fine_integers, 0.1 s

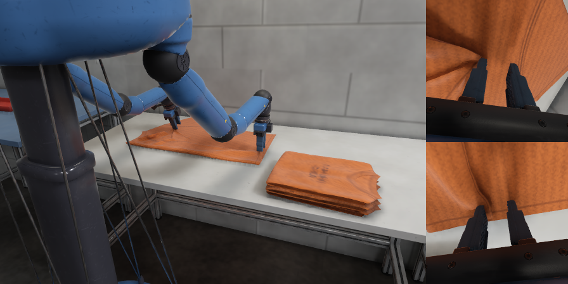R 641 -328 30, 1 0 -100, 100 0 1, 30. L 769 170 37, 39 1 -92, 92 1 39, 30. Base. Camera -589 -615 599, 85 36 -40, 38 -93 -3
64109,-32756,2968,22138,22223,118,3039,76887,16979,3695,19932,20107,4116,2976,0,0,0

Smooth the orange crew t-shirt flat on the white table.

65218,-32702,3257,21799,21885,781,3039,77738,16947,4215,19665,19787,4599,2976,8,-12,-3
